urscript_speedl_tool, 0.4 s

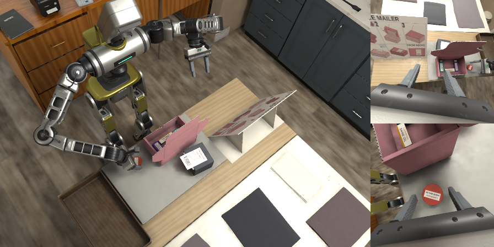R -110 1501 648, 43 87 25, 50 0 -87, 78. L 174 1151 942, 24 82 -52, -91 0 -42, 60. Base. Camera 1546, 8 86 50, 100 -9 0

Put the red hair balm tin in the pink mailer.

speedl(in_tool([-0.011, 0.000, 0.021, 0.01, 0.00, 0.00]), a=5) # right
rq_move(74) # right
speedl(in_tool([0.000, 0.000, 0.000, 0.00, 0.00, 0.00]), a=5) # left
rq_move(117) # left
set_base([0.000, 0.000, 0.000])
